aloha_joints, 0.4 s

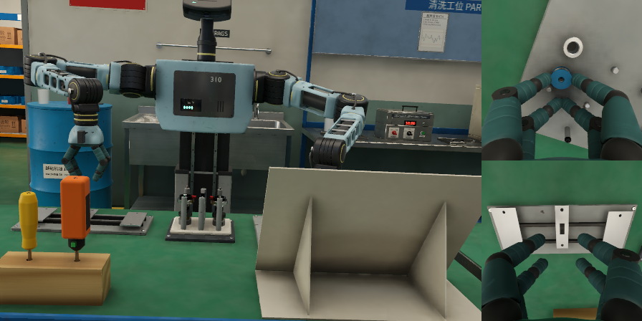R joints 109 76 -114 124 90 -82 -43, 389 -293 126, 0 0 -100, 0 100 0, 39, tips 19 -28 131, 19 27 131, -19 27 131, -19 -27 131. L joints 74 54 -90 83 -98 76 -124, 517 322 17, 0 0 -100, -89 -45 0, 21, tips 18 18 131, 19 -19 131, -19 -6 130, -19 6 130. Torso joints 741. Base. Camera 1563 62 415, -98 4 -19, 4 100 5
[1.287, 0.947, -1.571, 1.444, -1.709, 1.324, -2.162, 0.19, 0.018, 0.018, 0.131, 0.019, -0.019, 0.131, -0.019, -0.006, 0.130, -0.019, 0.006, 0.130, 1.896, 1.325, -1.993, 2.167, 1.576, -1.436, -0.742, 0.35, 0.019, -0.028, 0.131, 0.019, 0.027, 0.131, -0.019, 0.027, 0.131, -0.019, -0.027, 0.131, 0.741, 0.000, 0.000, 0.000]

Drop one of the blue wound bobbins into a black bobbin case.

[1.322, 0.965, -1.553, 1.476, -1.696, 1.373, -2.155, 0.06, 0.018, 0.011, 0.128, 0.019, -0.009, 0.127, -0.019, 0.001, 0.126, -0.019, -0.001, 0.126, 1.896, 1.325, -1.993, 2.167, 1.576, -1.436, -0.742, 0.35, 0.019, -0.028, 0.131, 0.019, 0.028, 0.131, -0.019, 0.028, 0.131, -0.019, -0.027, 0.131, 0.741, 0.000, 0.000, 0.000]
